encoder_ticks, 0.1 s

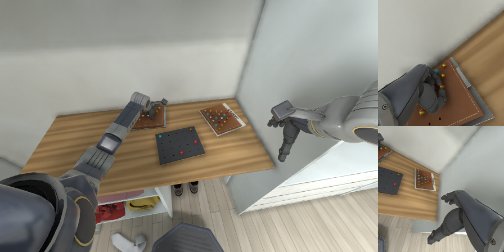R joints 58 94 -56 127 80 -100 64, 390 -181 297, 0 0 -100, 100 2 0, 96, tips 15 -12 123, 21 106 124, 4 106 125, -13 107 122, -28 104 102. L joints 36 53 -52 56 23 -60 27, 669 345 16, 0 0 -100, -95 -32 0, 2, tips 18 -34 106, 18 -57 108, 6 -45 63, -10 -43 56, -22 -41 51. Torso joints 561. Base. Camera 110 15 620, 65 13 -75, 19 -98 0
2706,3119,1416,3498,2954,905,2780,96,15,-12,123,21,106,124,4,106,125,-13,107,122,-28,104,102,2460,2647,1454,2683,2308,1370,2358,2,18,-34,106,18,-57,108,6,-45,63,-10,-43,56,-22,-41,51,561,0,0,2048

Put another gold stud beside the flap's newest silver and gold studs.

2706,3119,1416,3498,2954,905,2780,96,15,-12,123,21,106,124,4,106,125,-13,107,122,-28,104,102,2460,2648,1454,2682,2308,1370,2358,3,18,-32,106,18,-59,108,6,-45,63,-10,-44,55,-21,-41,51,561,0,0,2048
